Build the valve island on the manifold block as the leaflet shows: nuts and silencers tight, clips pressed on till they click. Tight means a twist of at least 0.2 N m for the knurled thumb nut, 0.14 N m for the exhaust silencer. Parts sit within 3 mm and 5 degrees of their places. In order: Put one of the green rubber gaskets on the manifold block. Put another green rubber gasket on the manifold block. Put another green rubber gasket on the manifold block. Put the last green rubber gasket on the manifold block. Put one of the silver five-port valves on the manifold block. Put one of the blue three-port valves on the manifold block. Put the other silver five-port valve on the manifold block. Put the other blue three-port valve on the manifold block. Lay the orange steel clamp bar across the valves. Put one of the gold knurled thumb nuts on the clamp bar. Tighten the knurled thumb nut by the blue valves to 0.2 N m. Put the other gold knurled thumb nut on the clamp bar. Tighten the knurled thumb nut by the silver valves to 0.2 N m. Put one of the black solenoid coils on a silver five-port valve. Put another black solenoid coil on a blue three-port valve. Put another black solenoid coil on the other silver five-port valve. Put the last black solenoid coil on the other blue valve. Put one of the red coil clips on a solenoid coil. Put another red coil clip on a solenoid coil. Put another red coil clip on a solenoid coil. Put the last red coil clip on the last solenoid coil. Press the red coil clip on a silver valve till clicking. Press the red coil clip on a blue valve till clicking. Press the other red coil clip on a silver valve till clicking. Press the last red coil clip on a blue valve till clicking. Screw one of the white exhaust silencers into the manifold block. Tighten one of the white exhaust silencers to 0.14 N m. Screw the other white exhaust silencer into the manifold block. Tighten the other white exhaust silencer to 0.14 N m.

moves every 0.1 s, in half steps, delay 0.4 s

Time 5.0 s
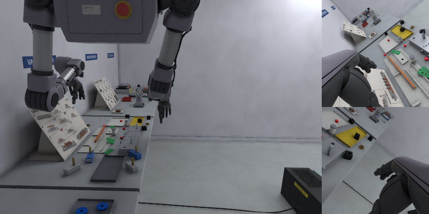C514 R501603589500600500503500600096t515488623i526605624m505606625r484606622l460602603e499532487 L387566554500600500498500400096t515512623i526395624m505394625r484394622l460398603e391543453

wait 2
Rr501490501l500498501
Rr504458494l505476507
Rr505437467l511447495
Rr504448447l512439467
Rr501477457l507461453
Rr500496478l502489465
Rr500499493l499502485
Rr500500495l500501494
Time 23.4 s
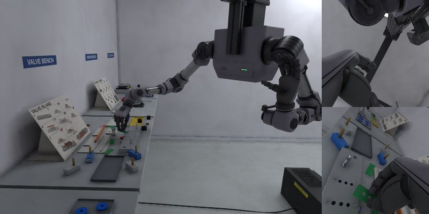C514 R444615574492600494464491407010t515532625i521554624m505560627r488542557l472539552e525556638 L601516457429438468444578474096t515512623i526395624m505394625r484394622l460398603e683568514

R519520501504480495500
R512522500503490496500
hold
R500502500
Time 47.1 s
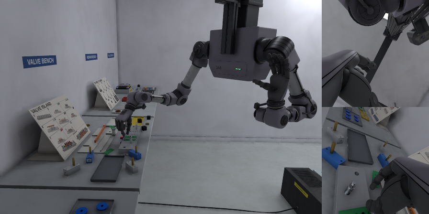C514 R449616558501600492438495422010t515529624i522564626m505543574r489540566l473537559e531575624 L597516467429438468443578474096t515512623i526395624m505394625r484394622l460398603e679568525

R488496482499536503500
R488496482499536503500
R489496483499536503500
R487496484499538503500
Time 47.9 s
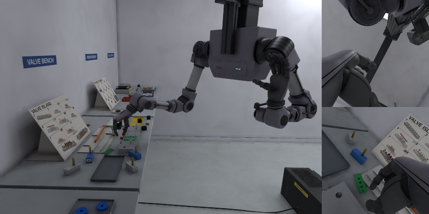C514 R443614551493599491406491466010t515529624i522564626m505543574r489540566l473537559e539582603 L597516467429438468443578474096t515512623i526395624m505394625r484394622l460398603e679568525

R487496484501536502500
R488496482501536502500
R488496482502536504500
R488496482502536504500
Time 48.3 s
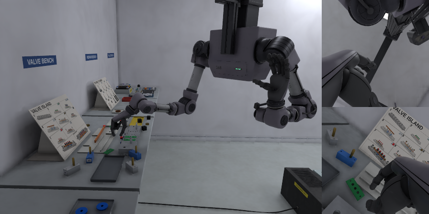C514 R440613547490599493401489493010t515529624i522564626m505543574r489540566l473537559e540582592 L597516467429438468443578474096t515512623i526395624m505394625r484394622l460398603e679568525

R488496482499536503500
R488496482501536502500
R487496484502536504500
R488494486502530504500
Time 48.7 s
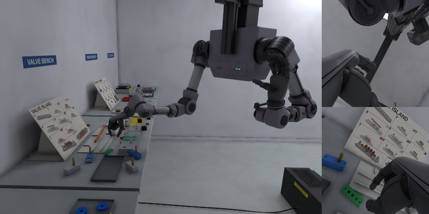C514 R437612544487599497403488521010t515529624i522564626m505543574r489540566l473537559e539580581 L597516468429438468443578474096t515512623i526395624m505394625r484394622l460398603e679568525

R491496489501522502500
R496498493500514500500
R499500498
hold
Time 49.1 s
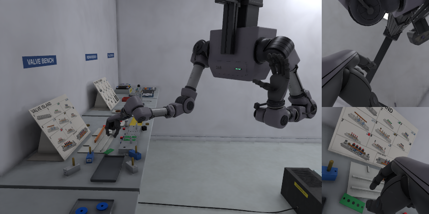C514 R434611540484599501413486546010t515529624i522564626m505543574r489540566l473537559e534576570 L597516467429438468443578474096t515512623i526395624m505394625r484394622l460398603e679568525

hold
R496524502
R492550502497498499500
R491564505
R489564506496498500500
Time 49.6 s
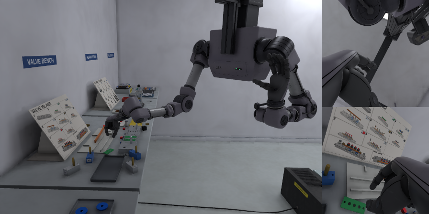C514 R433611539484599502417485554010t515529624i522564626m505543574r489540566l473537559e532573567 L597516468429438468444578474096t515512623i526395624m505394625r484394622l460398603e679568525

R490558503
R492550502497500499500
R495536498
R497524499500500500500
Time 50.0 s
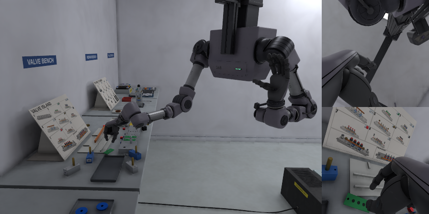C514 R432620539484599501416486553010t515529624i522564626m505543574r489540566l473537559e530573568 L597516468429438468444578474096t515512623i526395624m505394625r484394622l460398603e679568525

R500514500
R500504500
hold
hold
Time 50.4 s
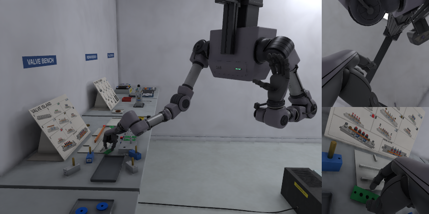C514 R430631540485599499416488553010t515529624i522564626m505543574r489540566l473537559e528572568 L597516468429438468444578474096t515512623i526395624m505394625r484394622l460398603e679568525

Rt500503500i500497500
Rt500505500i500496500
Ri500495500
Rt500504500i500495500
Rt500501499i500498499
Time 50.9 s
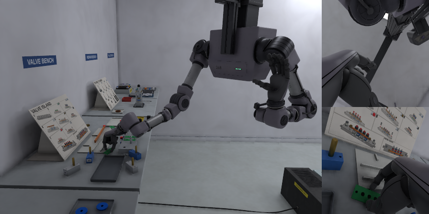C514 R430632540484599500416487553010t515529624i522563625m505543574r489540566l473537559e527572568 L597516468429438468443578474096t515512623i526395624m505394625r484394622l460398603e679568525

Rt501505499i500494498m500500499r500500499l500500499
Rt501507498i500492497m500500497r500500497l500500497
hold
Rt501507498m500500497r500500497
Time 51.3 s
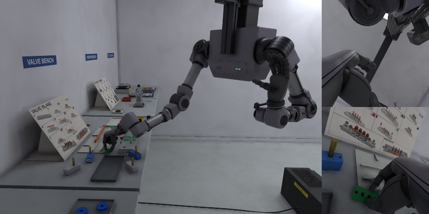C514 R430632540484599500416487553005t515532625i522561626m505543574r489540566l473537559e527572568 L597516468429438468443578474096t515512623i526395624m505394625r484394622l460398603e679568525

Rm500500497r500500497l500500498
Rm500500497l500500498
Rm500500497r500500497l500500498
hold
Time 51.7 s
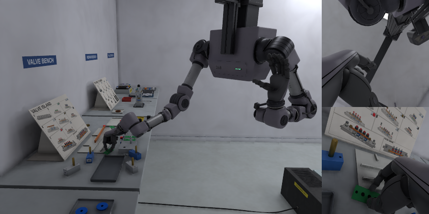C514 R430632540484599499416487553004t515533624i522560625m505543572r489540563l473537557e527572568 L597516467429438468443578474096t515512623i526395624m505394625r484394622l460398603e679568525

R503496501m500500497r500501498l500501498
R503482501
R500456500
R499430498m500501499r500501499l500501499
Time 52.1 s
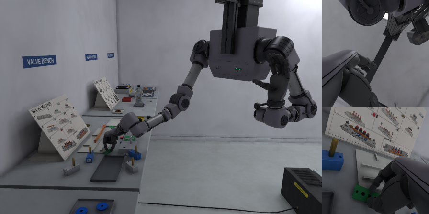C514 R430632540484599499416487553002t515534624i521558625m505543568r489540560l473537555e527572568 L597516467429438468443578474096t515512623i526395624m505394625r484394622l460398603e679568525

R503424505500494500500
R507440517501482497500
R513464527501474497500
R514482529501468497500
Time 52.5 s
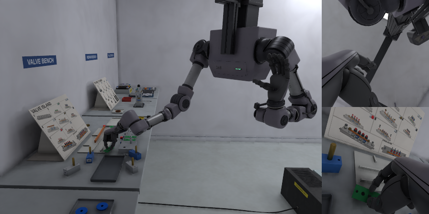C514 R430627540485599499416487553002t515534624i521559625m505543565r488541558l473538553e528572568 L597516468429438468444578474096t515512623i526395624m505394625r484394622l460398603e679568525

R515496531501464497500
R514500533501464497500
R514500533501466497500
R515500531501464497500
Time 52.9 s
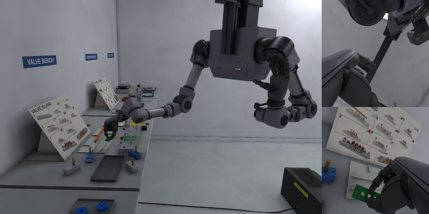C514 R432614543486599498410488543003t515534624i521559625m505544565r488542557l473539552e532576573 L597516467429438468443578474096t515512623i526395624m505394625r484394622l460398603e679568525

R515500531501464497500
R515500531501466497500
R515500531501466497500
R515500531501466497500
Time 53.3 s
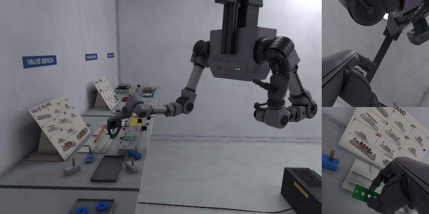C514 R435614550489599495402490517003t515534624i521559625m505544565r488542557l473539552e536580586 L597516468429438468444578474096t515512623i526395624m505394625r484394622l460398603e679568525

R515500531501464497500
R516500532501464497500
R515500531502466499500
R515500531502464499500
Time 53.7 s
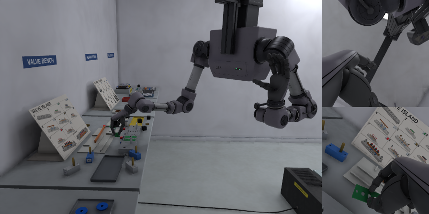C514 R438614556492599494401492490003t515534624i521559625m505544565r488542557l473539552e538582600 L597516467428438468444578474096t515512623i526395624m505394625r484394622l460398603e679568525

R515500531503464496500
R513500532501466497500
R515500531502466499500
R517500532502464499500
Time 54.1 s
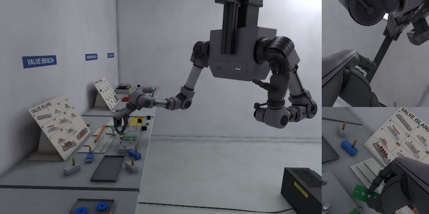C514 R442614563495600494407493464003t515534624i521559625m505544565r488542557l473539552e537579615 L597516468428438468444578474096t515512623i526395624m505394625r484394622l460398603e679568525

R515500531502464499500
R513498532502464499500
R515500531504464498500
R515500531502466499500
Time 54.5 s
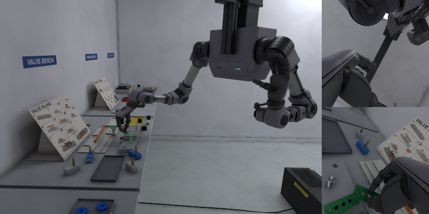C514 R445614570497600495420495440003t515534624i521559625m505544565r488542557l473539552e534573631 L597516468428438468444578474096t515512623i526395624m505394625r484394622l460398603e679568525

R516500532502466499500
R516500532502464499500
R515500531502464499500
R515500531504466498500
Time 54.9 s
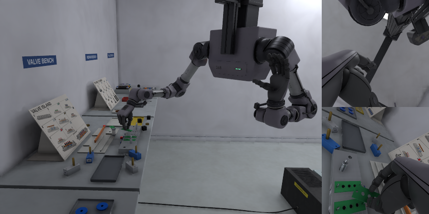C514 R449614577499600497440497420003t515534624i521559625m505544565r488542557l473539552e530564644 L597516468429438468444578474096t515512623i526395624m505394625r484394622l460398603e679568525

R512510525502472499500
R507528517500480500500
R506530506502490499500
R503514501
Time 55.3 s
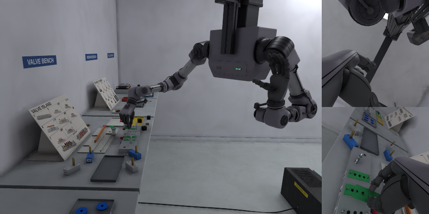C514 R452614583500600498463498407003t515534624i521559625m505544565r488542557l473539552e525553654 L597516467429438468444578474096t515512623i526395624m505394625r484394622l460398603e679568525

hold
R499500503500500500500
hold
hold
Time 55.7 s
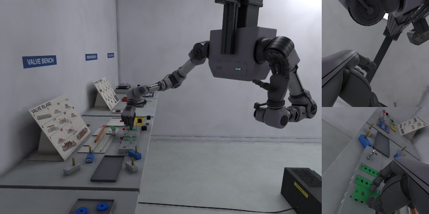C514 R454618587500600499478499402003t515534624i521559625m505544565r488542557l473539552e524552654 L597516467429438468444578474096t515512623i526395624m505394625r484394622l460398603e679568525

R498506501501500497500
R497514504501498493500
R498514501501498493500
R500512500
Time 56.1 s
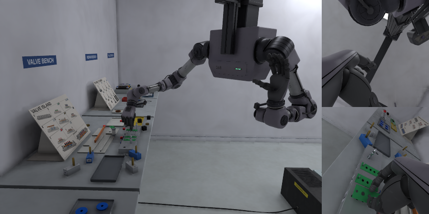C514 R454619588500600499479499402003t515534624i521559625m505544565r488542557l473539552e524553654 L597516467429438468443578474096t515512623i526395624m505394625r484394622l460398603e679568525

hold
hold
hold
R498504501
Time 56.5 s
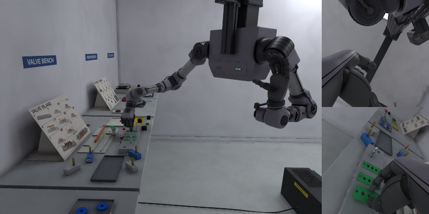C514 R454621588504600500480501402003t515534624i521559625m505544565r488542557l473539552e523555651 L597516467429438468444578474096t515512623i526395624m505394625r484394622l460398603e679568525

R498510501
hold
hold
hold
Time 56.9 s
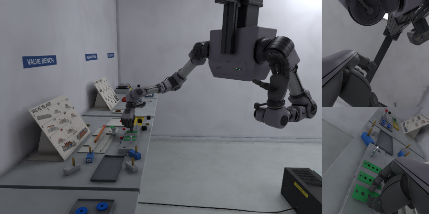C514 R454622588504600500480501402003t515534624i521559625m505544565r488542557l473539552e524556650 L597516467429438468443578474096t515512623i526395624m505394625r484394622l460398603e679568525

R500506500
R500514500
R500514500
R500508500
hold
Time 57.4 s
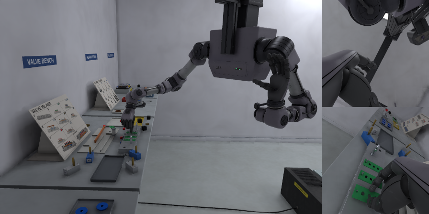C514 R454623588504600500480501402003t515534624i521559625m505544565r488542557l473539552e524556649 L597516467429438468444578474096t515512623i526395624m505394625r484394622l460398603e679568525

hold
Rl500501500
Rt501503499i500497499m500500502r500500502l500500502
Rt500499500i500502500m500500506r500499505l500499505
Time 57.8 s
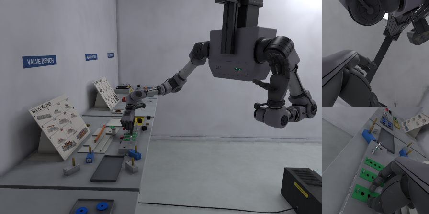C514 R454625588504600500480501402003t515534624i521559625m505544565r488542557l473539552e524558648 L597516467429438468444578474096t515512623i526395624m505394625r484394622l460398603e679568525

Rt500495500i501505500m500498508r500499505
Ri501506501m500499507r500499506l500499505
Rt500495501i501506501m500500504r500499505
R500496500i500502500
R498474501t500499500i500501500r500500501
R493452504500502500500
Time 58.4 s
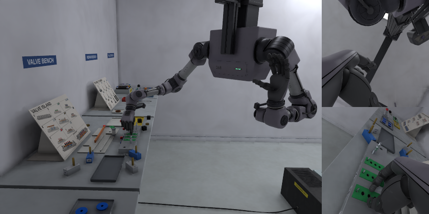C514 R454625588504600500480501402004t515533624i522560625m505544570r489541562l473538556e524558648 L597516467429438468444578474096t515512623i526395624m505394625r484394622l460398603e679568525

R474456519501516502500
R455474530501530502500i500499500
R447484536501536502500
R444488535501536502500
